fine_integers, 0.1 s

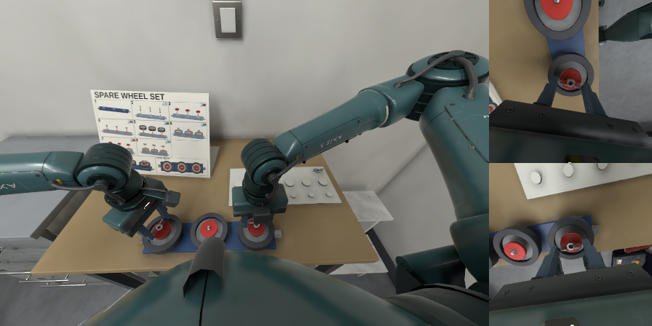R 292 -76 87, -1 0 -100, -8 -100 0, 46. L 326 171 87, 0 0 -100, -86 50 0, 46. Base. Head -10 45. Camera 110 -14 484, 70 -12 -70, -17 -99 0
29210,-7623,8745,-31366,1296,163,4602,32585,17078,8703,15648,-27233,61,4603,0,0,0,-1716,7807

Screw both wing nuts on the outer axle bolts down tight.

29217,-7617,8739,-31371,1433,27,602,32598,17078,8707,15669,-27221,61,602,-16,1,-1,-1713,7806
